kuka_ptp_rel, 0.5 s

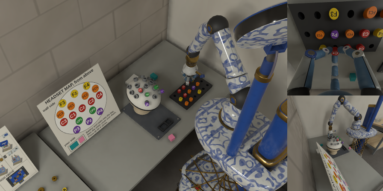R joints 13 47 1 112 -2 21 -77, 474 -93 796, 1 0 -100, 40 92 0, 15, tips 0 -16 146, 14 8 146, -13 6 146. Torso joints 573. Base. Camera -400 913 2331, 49 -37 -79, -61 -79 -1

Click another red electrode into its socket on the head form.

PTP_REL {A1 -8.50, A2 -14.60, A3 0.62, A4 6.99, A5 0.97, A6 5.02, A7 8.01}
GRIP(0.0)
SET_thumb({thumb_x 0.0, thumb_y 2.6, thumb_z -1.8})
SET_index({index_x -3.2, index_y -2.3, index_z -2.9})
SET_middle({middle_x 2.2, middle_y 0.5, middle_z -1.4})
